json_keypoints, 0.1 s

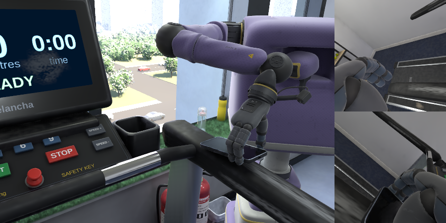R 520 -211 1114, 4 3 -100, 71 -70 1, 68, tips 17 0 106, 26 83 106, 7 83 106. L 515 -26 1371, 0 0 -100, -100 0 0, 83, tips 17 11 104, 26 -92 107, 7 -92 107. Camera 1101 -317 1413, -93 -13 -35, -14 99 2
{"right": {"points": [514.9, -215.0, 1234.1, 488.9, -180.6, 1113.8, 551.2, -242.2, 1114.7], "thumb": [17.2, -0.5, 105.8], "index": [26.3, 82.7, 106.5], "middle": [7.2, 82.7, 106.5]}, "left": {"points": [514.9, -25.7, 1490.7, 463.3, -25.7, 1370.9, 565.9, -25.5, 1370.6], "thumb": [16.8, 10.8, 104.2], "index": [26.3, -91.8, 106.6], "middle": [7.2, -91.8, 106.6]}}

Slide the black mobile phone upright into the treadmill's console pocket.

{"right": {"points": [496.9, -233.0, 1251.9, 489.9, -190.2, 1134.3, 541.5, -241.3, 1135.1], "thumb": [18.2, 33.6, 102.5], "index": [26.3, 57.7, 103.5], "middle": [7.2, 68.7, 106.5]}, "left": {"points": [514.7, -25.7, 1490.7, 463.2, -25.8, 1370.8, 565.8, -25.6, 1370.6]}}
